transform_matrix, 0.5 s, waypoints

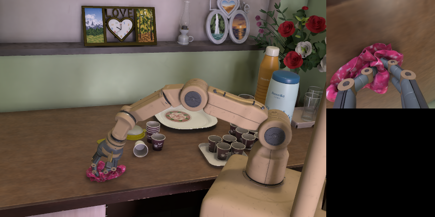R 544 94 18, 38 3 -92, 79 50 35, 0, tips 0 -9 121, 10 4 124, -10 6 124. Camera -39 1007 735, 35 -84 -41, -90 -42 8
matrix: -0.474 0.792 0.385 0.544 0.864 0.503 0.029 0.094 -0.171 0.346 -0.923 0.018; gripper: 0.000; thumb: 0.000 -0.009 0.121; index: 0.010 0.004 0.124; middle: -0.010 0.006 0.124

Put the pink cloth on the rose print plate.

matrix: -0.473 0.787 0.397 0.503 0.864 0.502 0.033 0.087 -0.173 0.358 -0.917 0.015; thumb: 0.000 0.022 0.100; index: 0.010 -0.025 0.105; middle: -0.010 -0.021 0.107
